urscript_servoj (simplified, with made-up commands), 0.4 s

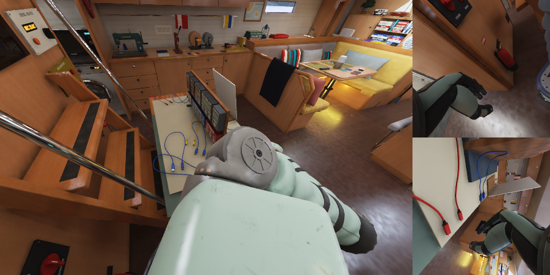R joints -64 4 48 115 18 -48 19, -178 -628 923, -55 -39 -74, 58 -82 0, 10, tips 13 23 105, 13 56 105, 6 36 62. L joints -26 32 -26 73 12 2 13, 133 341 610, 0 0 -100, -98 17 0, 22, tips 12 -22 104, 18 -57 105, 4 -57 105. Torso joints 352. Base. Head -75 44. Camera 25 -79 1486, 16 -69 -71, -97 -26 3
right: servoj([-1.1202, 0.0684, 0.8429, 2.0150, 0.3222, -0.8339, 0.3267])
right: rq_move(222)
right: set_thumb([0.013, 0.023, 0.105])
right: set_index([0.013, 0.056, 0.105])
right: set_middle([0.006, 0.036, 0.062])
left: servoj([-0.4617, 0.5559, -0.4473, 1.2759, 0.2060, 0.0301, 0.2233])
left: rq_move(184)
left: set_thumb([0.012, -0.022, 0.104])
left: set_index([0.018, -0.057, 0.105])
left: set_middle([0.004, -0.057, 0.105])
set_torso([0.352])
set_base([0.000, 0.000, 0.0000])
set_head([-1.3099, 0.7763])

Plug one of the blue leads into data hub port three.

right: servoj([-1.1578, 0.0730, 0.8129, 2.0937, 0.3714, -0.8252, 0.2818])
right: rq_move(218)
right: set_thumb([0.013, 0.022, 0.105])
right: set_middle([0.006, 0.036, 0.061])
left: servoj([-0.4608, 0.5558, -0.4480, 1.2742, 0.2060, 0.0309, 0.2233])
left: rq_move(183)
left: set_index([0.018, -0.058, 0.105])
